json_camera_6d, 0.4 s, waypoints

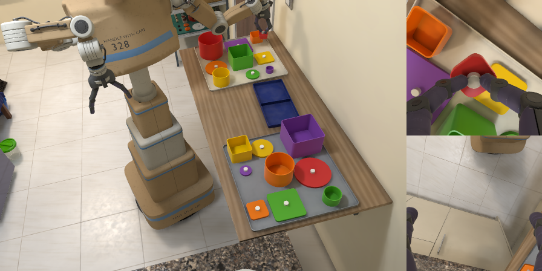R -347 -123 1304, 9 66 74, 87 -41 26, 126, tips 0 -74 146, 0 74 147. L 332 -579 1918, 18 57 80, 77 43 -48, 13, tips 0 14 145, 0 -15 146. Base. Camera 2095, -9 -67 -74
{"right": {"position": [-0.347, -0.123, 1.304], "rotation": [-0.481, -0.624, 0.616, 0.872, -0.411, 0.265], "gripper": 0.126, "thumb": [0.000, -0.074, 0.146], "index": [0.000, 0.074, 0.147]}, "left": {"position": [0.332, -0.579, 1.918], "rotation": [0.617, -0.701, 0.358, 0.765, 0.427, -0.482], "gripper": 0.013, "thumb": [0.000, 0.014, 0.145], "index": [0.000, -0.015, 0.146]}, "base": [0.000, 0.000, 0.000]}

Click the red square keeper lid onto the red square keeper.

{"right": {"position": [-0.347, -0.123, 1.303], "rotation": [-0.481, -0.623, 0.616, 0.872, -0.411, 0.265], "gripper": 0.126, "thumb": [0.000, -0.074, 0.146], "index": [0.000, 0.074, 0.147]}, "left": {"position": [0.306, -0.638, 1.998], "rotation": [0.366, -0.718, 0.593, 0.926, 0.220, -0.305], "gripper": 0.000, "thumb": [0.000, 0.006, 0.142], "index": [0.000, -0.004, 0.142]}, "base": [0.000, 0.000, 0.000]}
